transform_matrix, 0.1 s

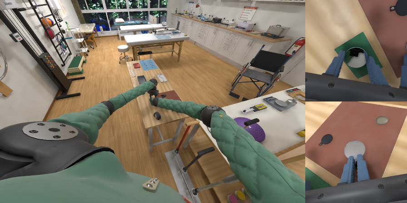R 885 291 17, 75 -9 -65, -12 -99 0, 7. L 865 420 35, 0 0 -100, 0 -100 0, 49. Camera 137 44 834, 61 32 -72, 46 -89 0
right matrix: 0.645 -0.124 0.754 0.885 -0.080 -0.992 -0.094 0.291 0.760 0.000 -0.650 0.017; gripper: 0.007
left matrix: 1.000 0.004 0.003 0.865 0.004 -1.000 -0.001 0.420 0.003 0.001 -1.000 0.035; gripper: 0.049

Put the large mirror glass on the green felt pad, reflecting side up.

right matrix: 0.650 -0.125 0.749 0.885 -0.080 -0.992 -0.095 0.290 0.755 0.002 -0.655 0.013
left matrix: 1.000 0.004 0.003 0.865 0.004 -1.000 -0.002 0.420 0.003 0.002 -1.000 0.023; gripper: 0.045
